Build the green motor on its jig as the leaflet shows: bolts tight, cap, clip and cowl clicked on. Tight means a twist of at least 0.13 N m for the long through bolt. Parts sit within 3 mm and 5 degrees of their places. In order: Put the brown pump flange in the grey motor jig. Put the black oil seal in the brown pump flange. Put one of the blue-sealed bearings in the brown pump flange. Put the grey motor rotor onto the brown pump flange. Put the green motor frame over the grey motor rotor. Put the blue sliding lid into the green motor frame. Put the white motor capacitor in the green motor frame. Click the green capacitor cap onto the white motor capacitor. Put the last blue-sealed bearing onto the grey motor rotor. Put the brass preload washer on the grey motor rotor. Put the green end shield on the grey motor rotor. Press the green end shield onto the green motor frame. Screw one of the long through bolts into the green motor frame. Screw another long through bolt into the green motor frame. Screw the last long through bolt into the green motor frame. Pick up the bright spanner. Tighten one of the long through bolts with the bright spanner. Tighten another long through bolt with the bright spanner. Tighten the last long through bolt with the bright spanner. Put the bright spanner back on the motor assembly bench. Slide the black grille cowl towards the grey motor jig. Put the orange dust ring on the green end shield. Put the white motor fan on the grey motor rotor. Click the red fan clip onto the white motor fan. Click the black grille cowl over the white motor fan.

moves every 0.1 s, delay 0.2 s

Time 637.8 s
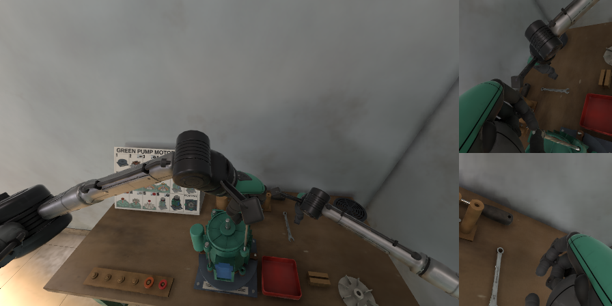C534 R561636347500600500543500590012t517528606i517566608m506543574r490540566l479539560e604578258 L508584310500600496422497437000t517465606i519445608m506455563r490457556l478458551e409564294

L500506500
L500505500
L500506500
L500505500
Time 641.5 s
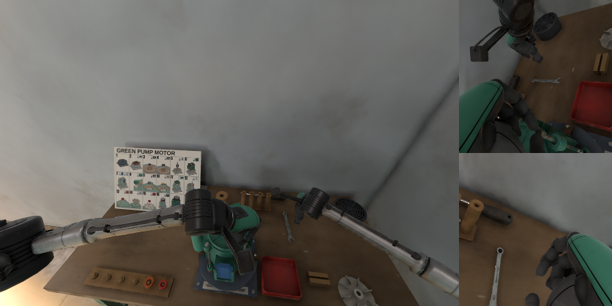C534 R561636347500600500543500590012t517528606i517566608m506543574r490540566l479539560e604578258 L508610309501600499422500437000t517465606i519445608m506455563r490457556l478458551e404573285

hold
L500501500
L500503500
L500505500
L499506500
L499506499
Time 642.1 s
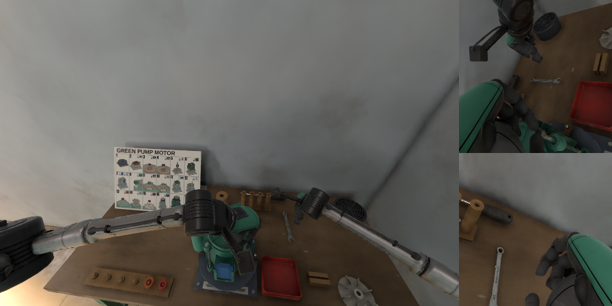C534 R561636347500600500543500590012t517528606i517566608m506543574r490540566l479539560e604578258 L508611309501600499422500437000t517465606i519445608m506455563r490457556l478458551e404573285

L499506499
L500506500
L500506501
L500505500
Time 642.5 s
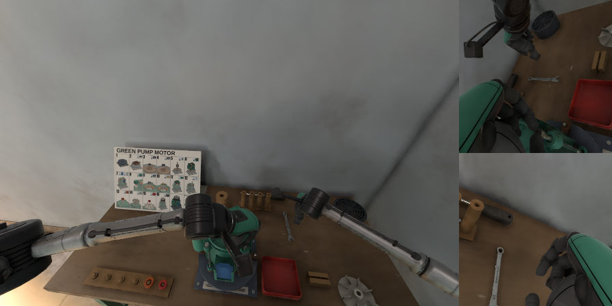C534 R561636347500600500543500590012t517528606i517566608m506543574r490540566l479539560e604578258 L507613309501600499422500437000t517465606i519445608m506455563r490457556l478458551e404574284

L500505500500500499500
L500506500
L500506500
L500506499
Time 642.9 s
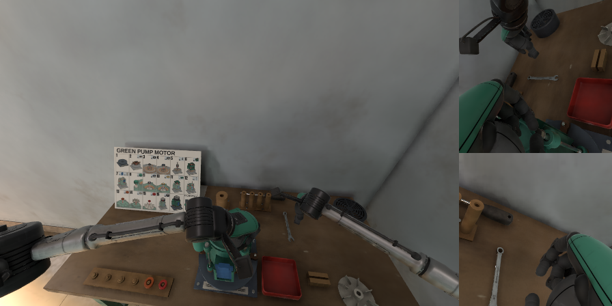C534 R561636347500600500543500590012t517528606i517566608m506543574r490540566l479539560e604578258 L507616309501600499422500437000t517465606i519445608m506455563r490457556l478458551e404575283

L500506500
L500500500t500494497i501505497
hold
hold
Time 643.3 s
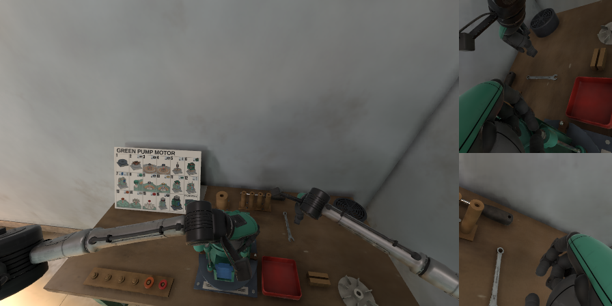C534 R561636347500600500543500590012t517528606i517566608m506543574r490540566l479539560e604578258 L507618309502600499422501437000t517465606i519445608m506455563r490457556l478458551e404576282

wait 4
L501499500t500497499i501503499
Lt500501500i500499500
hold
Lt500502500i499497500
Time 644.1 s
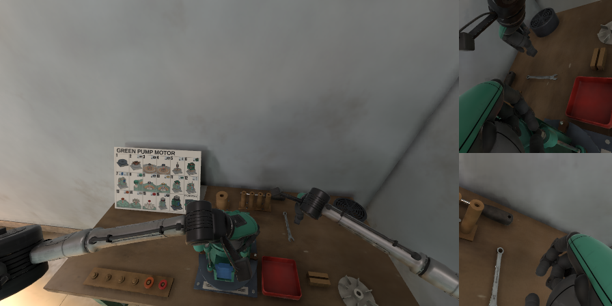C534 R561636347500600500543500590012t517528606i517566608m506543574r490540566l479539560e604578258 L507618309502600499422501437001t517466607i519445608m506455563r490457556l478458551e404576282

Lt500503500i499497500
Lt500504500i499495500m500500501r500501501l500500501
Lt500505501i499493500m500501505r500502504l500501504
Lt500502500m500500506l500501503
Lm500500506r500501506l501502505
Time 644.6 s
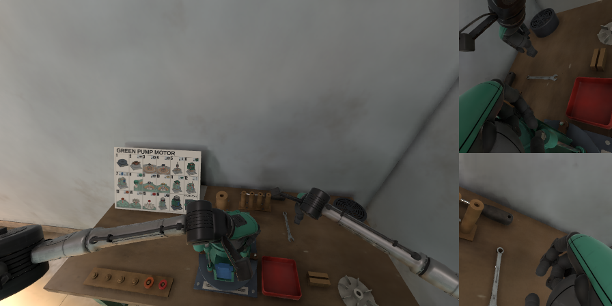C534 R561636347500600500543500590012t517528606i517566608m506543574r490540566l479539560e604578258 L508618309502600499422500437005t517469606i518441608m506455563r490457556l478458551e404576282

Lm500500506l500500503
Lm500501505r500500504l500500503
hold
L500501498501499501500r500500502l501500501
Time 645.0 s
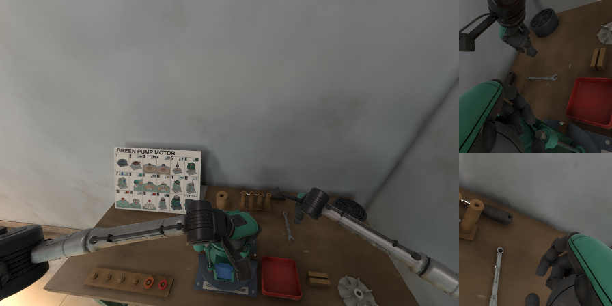C534 R561636347500600500543500590012t517528606i517566608m506543574r490540566l479539560e604578258 L508618309502600499422500437010t517471607i517435608m506456571r490459562l478460556e404576282

L500504496502499502500m500500501l501500501
L501504496
Lr500501501l500501501
hold
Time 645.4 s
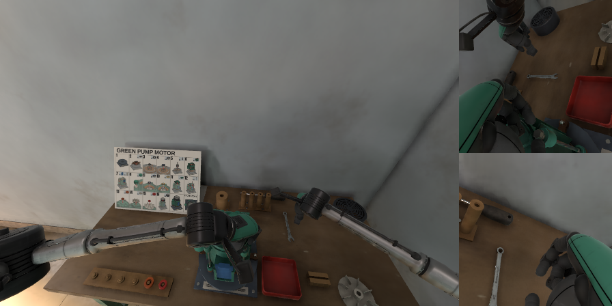C534 R561636347500600500543500590012t517528606i517566608m506543574r490540566l479539560e604578258 L507619309500600500423500437009t517471606i517435608m506457574r490459565l478460558e404576282

hold
L499501500l501500501
L498502501
hold
L499501500
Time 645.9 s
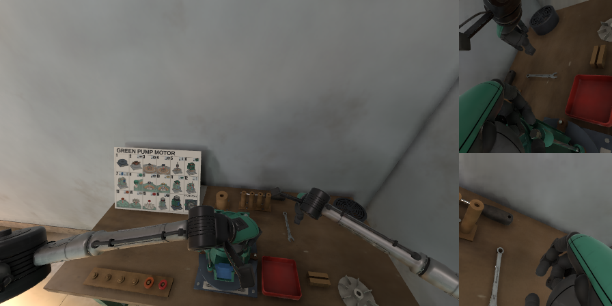C534 R561636347500600500543500590012t517528606i517566608m506543574r490540566l479539560e604578258 L508619308500600500423500437009t517471606i517435608m506457574r490460566l478461559e404577282

hold
hold
hold
Lt501495500i501505500
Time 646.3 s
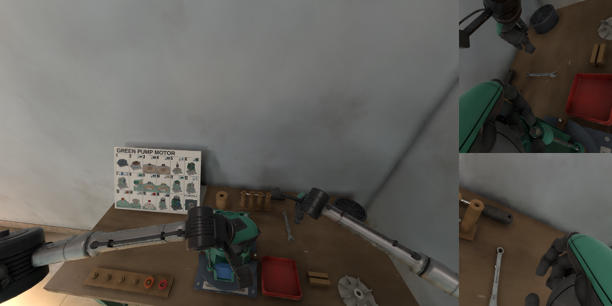C534 R561636347500600500543500590012t517528606i517566608m506543574r490540566l479539560e604578258 L507620308500600500423500437009t517471606i517435608m506457574r490460566l479461560e404577282

hold
Lt500496500i500505500
Li501505500
Lt500499500i501505500
Lt500498500i500501500
L500500500t500502500i500502499
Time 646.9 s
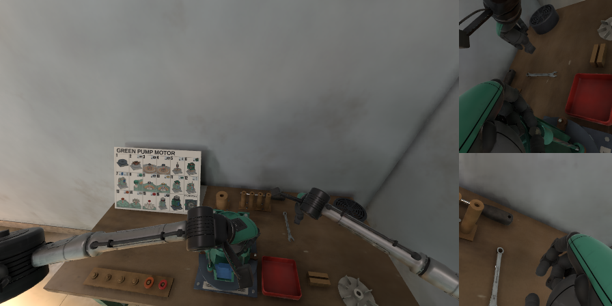C534 R561636347500600500543500590012t517528606i517566608m506543574r490540566l479539560e604578258 L507620309500600500423500437001t518466607i519442609m506457574r490460566l479461560e404577282

Lt500498498i500505497m500500499r500500499l500500499
Lt501494496i502508495m500500497r500500497l500500497
Lt501496498i501506497
Lt500498499i500504498m500500497r500500497l500500497
Lm500500497r500499498l500499498
hold
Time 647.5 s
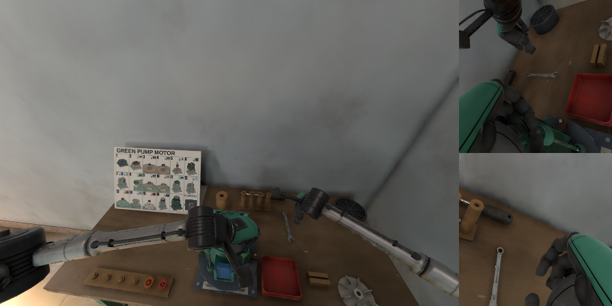C534 R561636347500600500543500590012t517528606i517566608m506543574r490540566l479539560e604578258 L507620309500600500423500437000t518465606i518443608m506457571r490460563l479461557e404577282

Lr500499499
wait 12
Lt501494497i501504497m500500501r500500501l500500501
Lt500502500i500496500m500500503r500500502l500500502
Li500495500r500500503
Lt501503500m500500503r500500503l500500502
Li499498500m500500502l500500502
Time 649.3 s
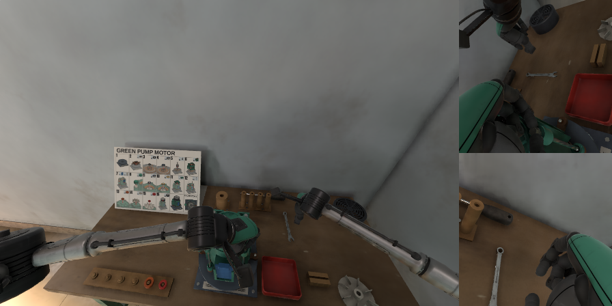C534 R561636347500600500543500590012t517528606i517566608m506543574r490540566l479539560e604578258 L507620309500600500423500437003t518466606i519440607m507457571r490459563l478460557e404577282

Lm500499502r500500502
Lt501499500i500501500m500499502l501500502
Lt501496499i501505499r500500502
Lt500491497i502511497
Lt500488496i502513495m500500501
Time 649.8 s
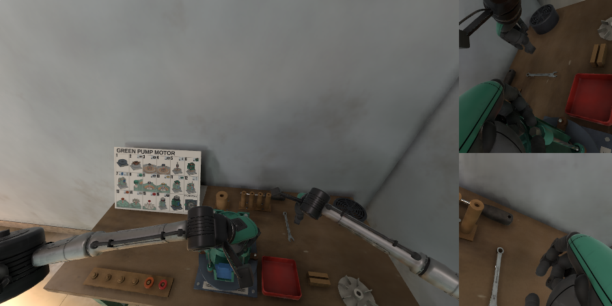C534 R561636347500600500543500590012t517528606i517566608m506543574r490540566l479539560e604578258 L507620309500600500423500437003t519466605i518440607m507456574r490459566l479460560e404577282

Lt498489496i502512495
hold
Lt498490495m500500501l500500501
Lt498489494r500500501
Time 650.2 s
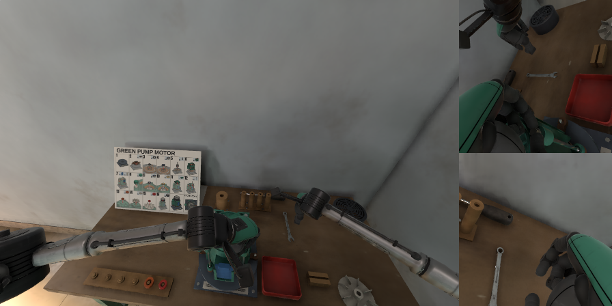C534 R561636347500600500543500590012t517528606i517566608m506543574r490540566l479539560e604578258 L507619309500600501423500437000t518464606i519443608m507456575r490459567l479460560e404577282

Li501512493
Lt498488494
Li500512494
hold
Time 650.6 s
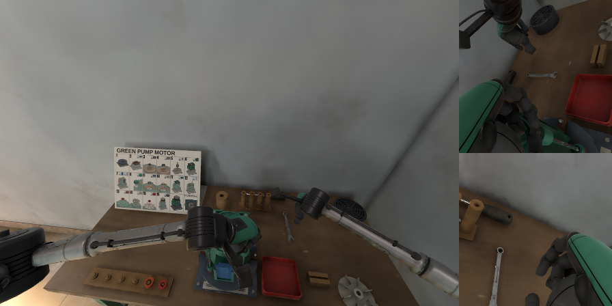C534 R561636347500600500543500590012t517528606i517566608m506543574r490540566l479539560e604578258 L507620309500600501423500437000t515463606i523445608m507456576r490459568l479460561e404577282

Lt502488494
Lt498499500i507501500
Lt496501499i509499499
Lt496502499i508498499
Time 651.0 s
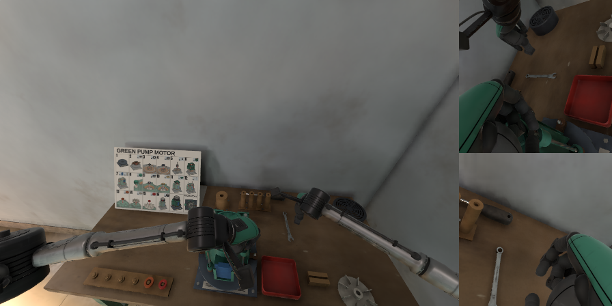C534 R560636347500600501543500590012t517528606i517566608m506543574r490540566l479539560e603578258 L507619308500600501423500437000t512463606i521445608m507456576r490459568l479460561e404577282

Lt499503500i501496500
Lt504503500i496495500
Lt508503500i492496500
Lt509502500i492498500
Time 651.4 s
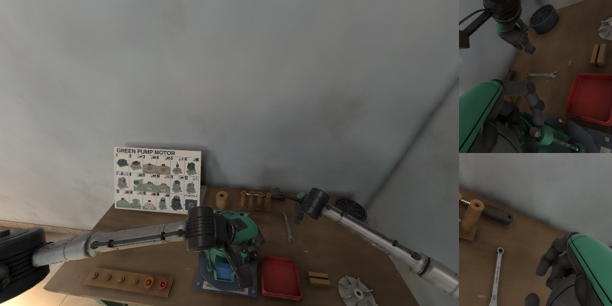C534 R561636347500600500543500590012t517528606i517566608m506543574r490540566l479539560e604578258 L507620309500600500423500437001t509465606i527442607m507456576r490459568l479460561e404577282

Lt505499499i495502499
Lt502494498i499508498
Lt501489496i502513496
Lt498489496i502512495
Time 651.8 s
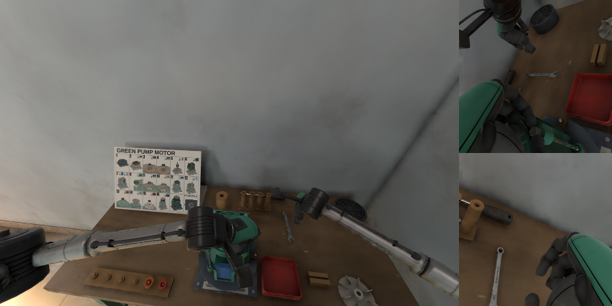C534 R561636347500600500543500590012t517528606i517566608m506543574r490540566l479539560e604578258 L507620309500600500423500437002t519466605i518442607m507456576r490459568l479460561e404577282

hold
Li502512494
Lt499489495
Lt499488494
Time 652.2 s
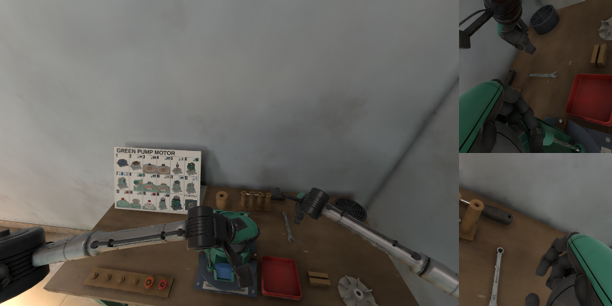C534 R561636347500600500543500590012t517528606i517566608m506543574r490540566l479539560e604578258 L507620309500600501423500437000t517464606i518443608m507456576r490459568l479460561e404577282

hold
Lt501488494
Lt501487494
hold
Lt496498499i507503499
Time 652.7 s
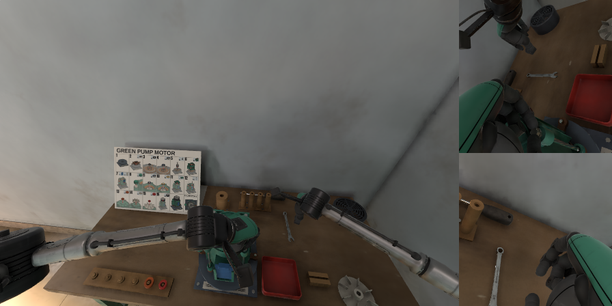C534 R561636347500600500543500590012t517528606i517566608m506543574r490540566l479539560e604578258 L507619309500600501423500437000t514464606i518443608m507456576r490459568l479460561e404577282

Lt495501499i509502499
Lt495502499i508499499
Lt498502500i503497500
L500499500t502503500i497496500
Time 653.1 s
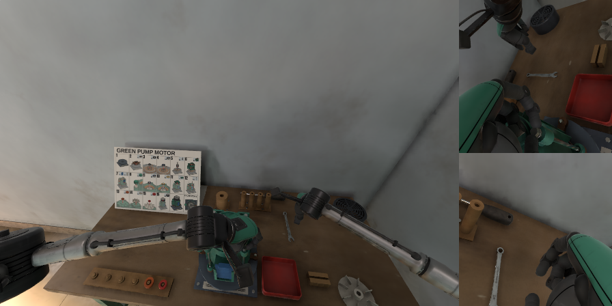C534 R561636347500600500543500590012t517528606i517566608m506543574r490540566l479539560e604578258 L507620309500600500423500437000t510463606i526445607m507456576r490459568l479460561e404577282

Lt507503500i493496500
Lt509503500i491497500
Lt507500500i494500500
Lt504496499i498506499
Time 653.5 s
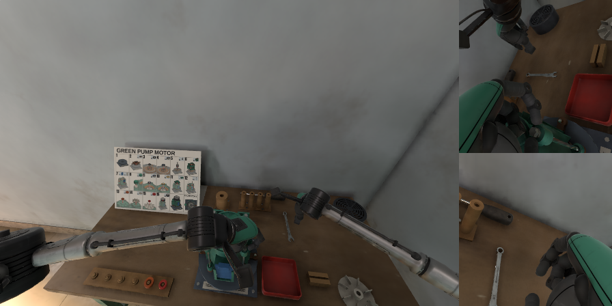C534 R561636347500600500543500590012t517528606i517566608m506543574r490540566l479539560e604578258 L507620309500600500423500437004t514467605i522439607m507456576r490459568l479460561e404577282

Lt501491497i501511496
Lt501488496i502513495
Lt498489496
Lt498489495i502512494
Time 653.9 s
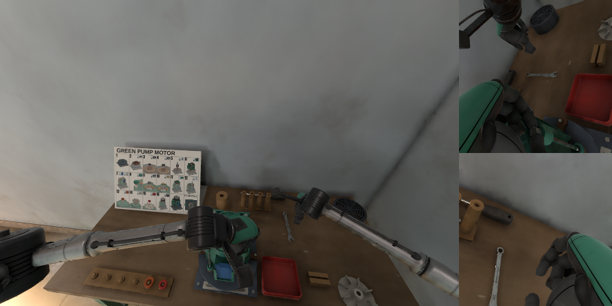C534 R561636347500600500543500590012t517528606i517566608m506543574r490540566l479539560e604578258 L507620309500600500423500437001t519465605i518442608m507456576r490459568l479460561e404577282

hold
Lt499488494i503513493
hold
Lt500487494
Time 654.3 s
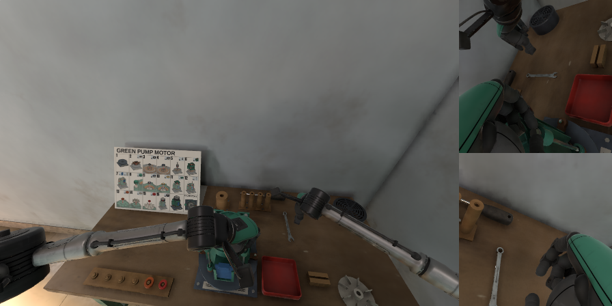C534 R561636347500600500543500590012t517528606i517566608m506543574r490540566l479539560e604578258 L507619309500600500423500437001t517465607i518442609m507456576r490459568l479460561e404577282

Lt500487494
Lt500486494i503513494
hold
Lt494499499i504502499
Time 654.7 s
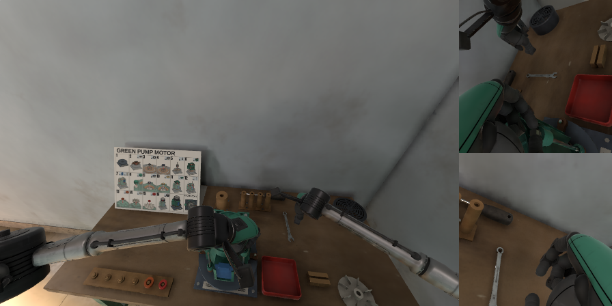C534 R561636347500600500543500590012t517528606i517566608m506543574r490540566l479539560e604578258 L507619309500600501423500437000t515465607i519442609m507456576r490459568l479460561e404576282

Lt495503499i503495500
hold
L500499500t501503500i499496500
Lt506503500i494496500
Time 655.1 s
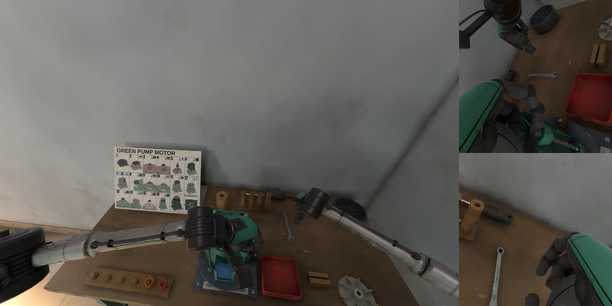C534 R561636347500600500543500590012t517528606i517566608m506543574r490540566l479539560e604578258 L507620309500600500423500437000t509464606i527444608m507456576r490459568l479460561e404577282

L500499500t509503500i491496500
Lt508502500i493498500
Lt505498499i497503499
Lt502493498i500509497
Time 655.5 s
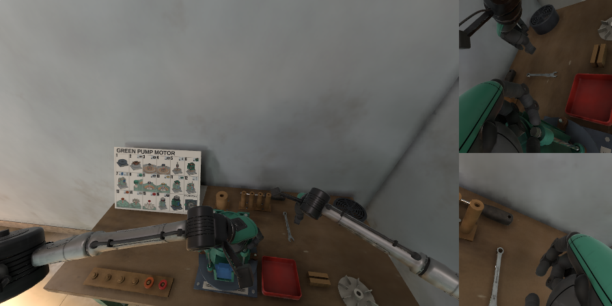C534 R561636347500600500543500590012t517528606i517566608m506543574r490540566l479539560e604578258 L507619309500600500423500437004t514467606i522439608m507456576r490459568l479460561e404576282

Lt501488496i502513495
Lt498490496i502512495
Lt498489496
Lt499489495
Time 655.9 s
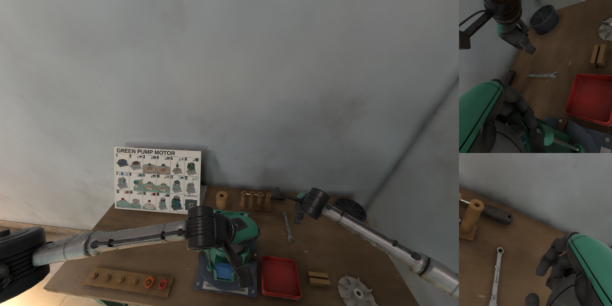C534 R561636347500600500543500590012t517528606i517566608m506543574r490540566l479539560e604578258 L507619309500600500423500437001t519465605i519443607m507456576r490459568l479460561e404576282

hold
Lt500489494
Lt500488494
Li501512494
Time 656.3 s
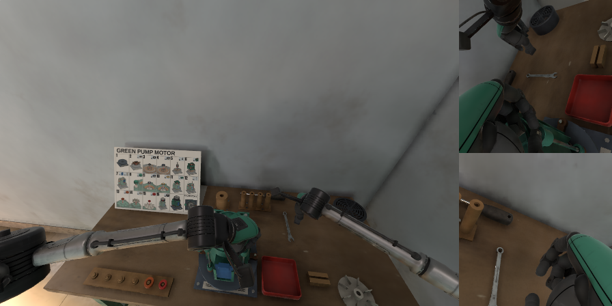C534 R561636347500600500543500590012t517528606i517566608m506543574r490540566l479539560e604578258 L507619309500600500423500437000t516464606i520444608m507456576r490459568l479460561e404577282

hold
Lt500487494
Lt495499499i505502499
Lt493501499i507500499
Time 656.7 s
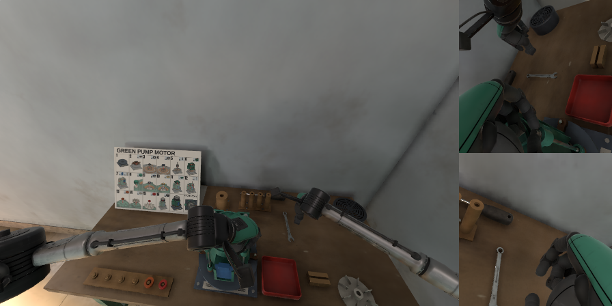C534 R561636347500600500543500590012t517528606i517566608m506543574r490540566l479539560e604578258 L507619309500600501423500437000t515464606i520444608m507456576r490459568l479460561e404576282

Li507499499
Lt498502500i502497500
L500499500t504503500i497496500
Lt508503500i492496500
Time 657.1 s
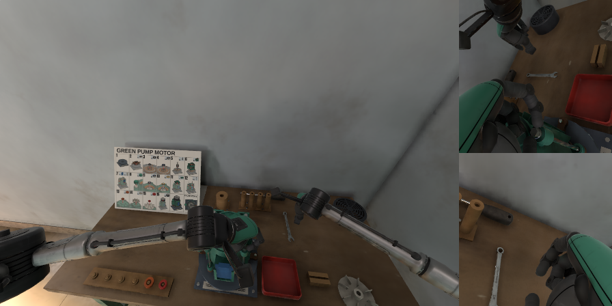C534 R561636347500600500543500590012t517528606i517566608m506543574r490540566l479539560e604578258 L507619309500600500423500437000t508464605i527444608m507456576r490459568l479460561e404576282

Lt510503500i492497500
Lt507500500i495501500
Lt503495499i499507498
Lt501489497i502512496
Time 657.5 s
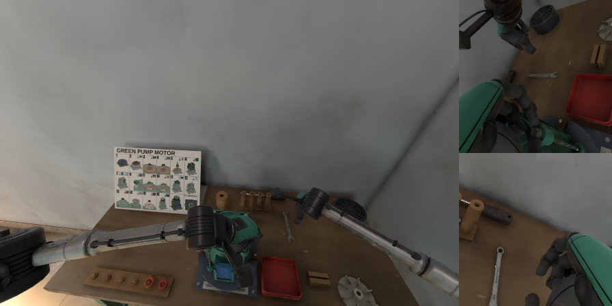C534 R561636347500600500543500590012t517528606i517566608m506543574r490540566l479539560e604578258 L507619309500600500423500437004t516467605i520439608m507456576r490459568l479460561e404576282

Lt500488496i502512495
Lt498490496
Lt498489495
Lt498489494i502512493
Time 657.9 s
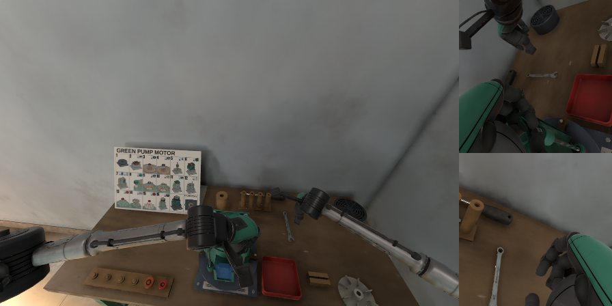C534 R561636347500600500543500590012t517528606i517566608m506543574r490540566l479539560e604578258 L507619309500600501423500437000t519464606i519443608m507456576r490459568l479460561e404576282

Lt498489494
hold
Lt501488494i498512493
Lt502488495
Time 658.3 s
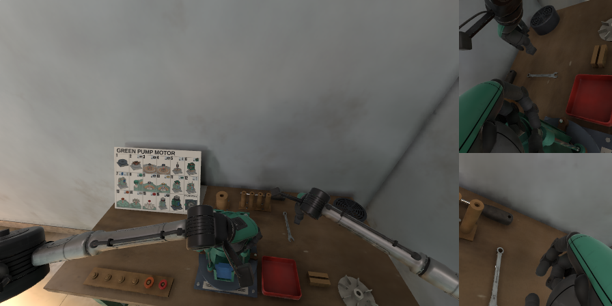C534 R561636347500600500543500590012t517528606i517566608m506543574r490540566l479539560e604578258 L507619309500600500423500437000t514463606i524445608m507456576r490459568l479460561e404576282

Lt502488495
Li502512493
Lt496500499i508501498
Lt495502499i510499498
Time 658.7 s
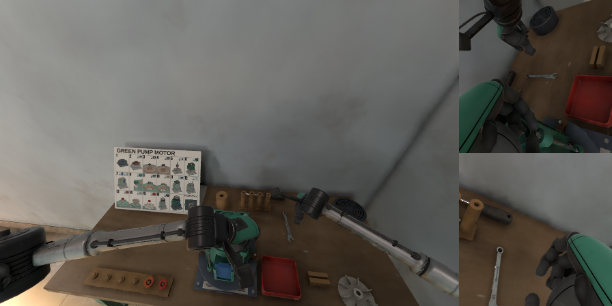C534 R561636347500600500543500590012t517528606i517566608m506543574r490540566l479539560e603578258 L507619308500600501423500437000t512463606i518443609m507456576r490459568l479460561e404576282

L499501501t496502500i507498499
Lt502503500i500496500
Lt507503500i494496500
Lt510503500i491497500
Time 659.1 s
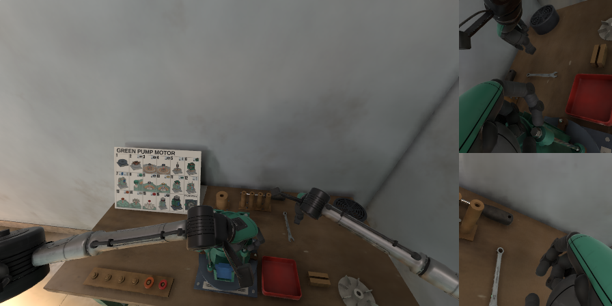C534 R561636347500600500543500590012t517528606i517566608m506543574r490540566l479539560e604578258 L507619309500600500423500437000t508464606i528442608m507456576r490459568l479460561e404576282

L500499500i493499500
Lt504497499i497505499
Lt502491497i501510497
Lt501488495i502513495
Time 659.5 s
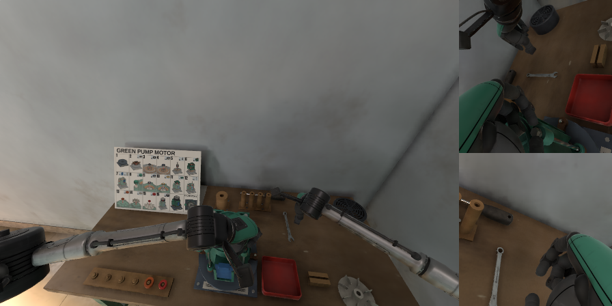C534 R561636347500600500543500590012t517528606i517566608m506543574r490540566l479539560e604578258 L507619309500600500423500437005t518467606i518439607m507456576r490459568l479460561e404576282

Lt498490496i502512495
hold
Lt498489495
hold
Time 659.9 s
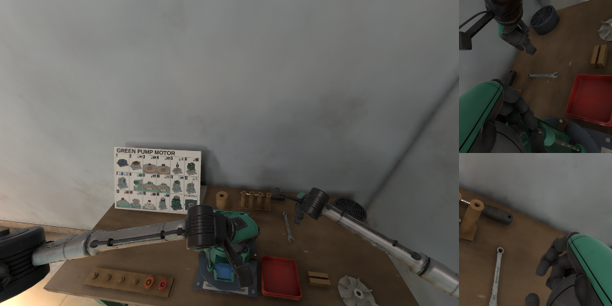C534 R561636347500600500543500590012t517528606i517566608m506543574r490540566l479539560e604578258 L507619309500600501423500437000t518464606i518443608m507456576r490459568l479460561e404576282

Lt499489495i503512493
Lt499488495
Lt499488495i500512493
Lt500488495i495509494
